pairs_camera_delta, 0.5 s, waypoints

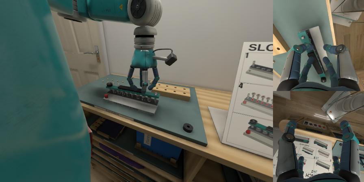R 348 -23 -71, 0 88 47, -57 -39 72, 126, tips 0 -73 123, 72 0 123, 0 72 123, -72 0 123. L 23 -14 331, 0 88 48, 5 48 -87, 38, tips 0 25 123, 26 0 123, 0 -26 123, -26 0 123. Base. Head 55 28. Camera 264, 0 -88 -47

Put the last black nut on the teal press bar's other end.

R: position x=+0 y=+1 z=+0 rotation rx=+0.0 ry=+0.0 rz=-0.2 | L: position x=+82 y=+27 z=-50 rotation rx=+0.0 ry=-44.6 rz=-24.2 grip=-1 thumb thumb_x=+0 thumb_y=+0 thumb_z=+0 index index_x=+0 index_y=+0 index_z=+0 middle middle_x=+0 middle_y=+0 middle_z=+0 ring ring_x=+0 ring_y=+0 ring_z=+0 | base forward=+0 left=+0 turn_left=+0.0 | head pan=-0.1 tilt=+0.0
